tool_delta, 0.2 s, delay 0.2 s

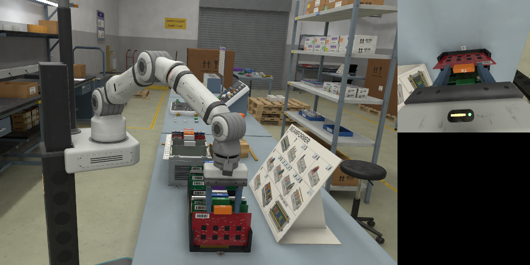R 85 420 809, 0 100 0, -100 0 -5, 64. Base. Camera 549, 1 26 97, 100 -5 0

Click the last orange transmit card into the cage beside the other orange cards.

R500500500500500500460 B500500500
